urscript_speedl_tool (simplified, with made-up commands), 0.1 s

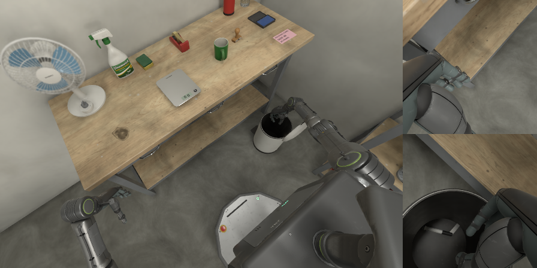R 490 1263 701, 20 94 -28, -72 33 61, 17, tips 18 31 148, 18 81 150, 7 51 87, -12 49 77, -26 48 69. L -418 860 62, 27 89 -37, 25 -43 -87, 114, tips 18 13 147, 25 -124 148, 5 -125 149, -15 -125 145, -33 -123 122. Camera 1645, -7 90 44, 100 8 0

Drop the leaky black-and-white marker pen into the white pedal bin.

right: speedl(in_tool([0.005, -0.063, -0.231, 0.09, 0.11, -0.09]), a=5)
right: rq_move(209)
right: set_thumb([-0.010, -0.032, 0.000])
right: set_index([-0.009, 0.037, 0.007])
right: set_middle([0.000, 0.000, 0.000])
right: set_ring([0.000, 0.000, 0.000])
right: set_little([0.000, 0.000, 0.000])
left: speedl(in_tool([0.000, 0.000, 0.000, 0.00, 0.00, 0.00]), a=5)
left: rq_move(0)
left: set_thumb([0.000, 0.000, 0.000])
left: set_index([0.000, 0.000, 0.000])
left: set_middle([0.000, 0.000, 0.000])
left: set_ring([0.000, 0.000, 0.000])
left: set_little([0.000, 0.000, 0.000])
